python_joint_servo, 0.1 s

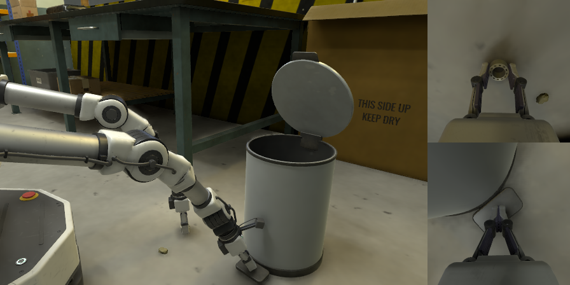R joints 78 -10 41 -59 -20 83, 738 -174 35, 47 -18 -86, -34 -94 1, 0. L joints 82 -11 48 -1 -29 -9, 646 128 18, 8 -3 -100, -34 -94 0, 35. Torso joints 48. Camera 287 -777 679, 45 84 -32, 88 -47 0
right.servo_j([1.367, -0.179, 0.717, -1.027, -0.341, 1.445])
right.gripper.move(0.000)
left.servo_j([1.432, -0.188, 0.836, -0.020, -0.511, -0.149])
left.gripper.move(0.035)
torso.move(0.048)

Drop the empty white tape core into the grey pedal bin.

right.servo_j([1.354, -0.178, 0.701, -1.019, -0.343, 1.434])
right.gripper.move(0.001)
left.servo_j([1.505, -0.197, 0.915, 0.023, -0.493, -0.179])
left.gripper.move(0.000)
